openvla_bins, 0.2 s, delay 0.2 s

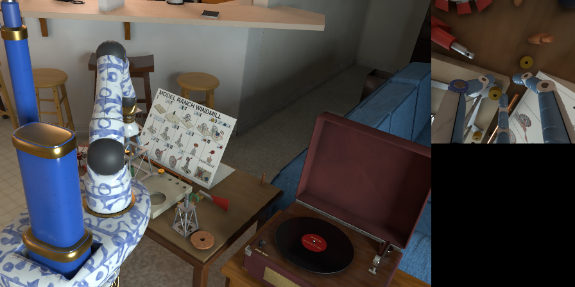R -371 33 1759, -8 86 51, 72 -30 63, 39, tips 0 -26 146, 24 14 147, -24 15 146. Base. Camera 1009, 8 -86 -51

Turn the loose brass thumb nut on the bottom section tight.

125 130 124 128 128 128 72 128 128 128 128 128 128 129 128 128 128 128 128
